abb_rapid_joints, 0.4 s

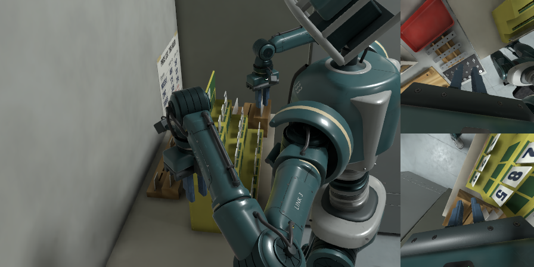R joints 95 74 -103 123 87 -82 81, 362 -305 171, -1 1 -100, 52 86 1, 20. L joints 93 102 -57 135 117 -115 -167, 221 383 350, 0 0 -100, -43 -90 0, 20. Torso joints 490. Base. Camera -130 909 922, 44 -70 -56, -86 -50 -6
T_ROB_R: MoveAbsJ [94.6,73.7,-102.6,123.4,87.2,-82.2,80.9], vmax, fine, tool0;
T_ROB_R: g_MoveTo 19.7;
T_ROB_L: MoveAbsJ [93.4,102.1,-57.5,134.9,116.6,-115.1,-167.0], vmax, fine, tool0;
T_ROB_L: g_MoveTo 19.7;
Set_torso [489.7];
Set_base [0.0,0.0,0.0];

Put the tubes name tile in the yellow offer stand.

T_ROB_R: MoveAbsJ [92.6,78.7,-100.8,110.8,88.1,-82.1,96.1], vmax, fine, tool0;
Set_base [0.0,-0.2,0.0];
